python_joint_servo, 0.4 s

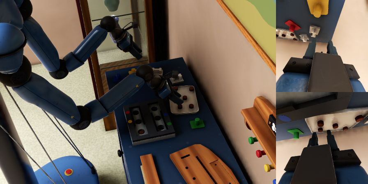R joints -19 22 88 -14 -74 -160, 676 -63 58, 63 -2 -78, 3 100 0, 31. L joints 11 9 118 12 -94 163, 568 264 106, 57 -10 -82, 17 98 0, 37. Torso joints 614. Base. Camera 336 -1272 1198, 10 75 -65, 98 -20 -8
right.servo_j([-0.334, 0.389, 1.539, -0.239, -1.290, -2.784])
right.gripper.move(0.031)
left.servo_j([0.194, 0.158, 2.068, 0.209, -1.644, 2.851])
left.gripper.move(0.037)
torso.move(0.614)
base.move(0.000, 0.000, 0.000)

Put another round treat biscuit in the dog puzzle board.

right.servo_j([-0.328, 0.393, 1.483, -0.239, -1.235, -2.776])
left.servo_j([0.194, 0.158, 2.067, 0.209, -1.643, 2.852])
